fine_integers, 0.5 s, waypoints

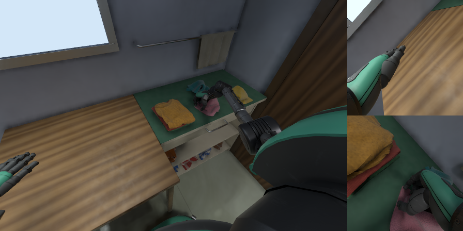R 575 -495 799, 0 0 -100, 98 18 0, 20, tips 15 22 124, 15 71 125, 6 43 74, -10 40 66, -22 39 59. L 434 291 892, 20 -4 -98, -94 25 -21, 29, tips 56 -104 74, 27 -144 97, 4 -153 102, -18 -145 97, -40 -122 85. Base. Head -29 43. Camera 97 -40 1374, 60 -35 -72, -48 -88 3
57463,-49462,79855,20094,24145,50,2027,1516,2222,12390,1541,7150,12488,637,4348,7436,-989,4031,6555,-2161,3918,5935,43449,29080,89168,-18252,23749,-2405,2947,5612,-10389,7422,2696,-14365,9715,449,-15308,10202,-1807,-14474,9723,-4019,-12249,8550,0,0,0,-4983,7499

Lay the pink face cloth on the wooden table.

57506,-49461,79245,20091,24147,46,0,1617,3770,12096,1659,5738,12171,641,4349,7019,-989,4031,6255,-2048,4018,5597,43449,29072,89169,-18253,23749,-2405,2915,5576,-10420,7450,2691,-14377,9731,484,-15249,10250,-1813,-14476,9719,-4026,-12250,8547,0,-7,1,-4976,7501
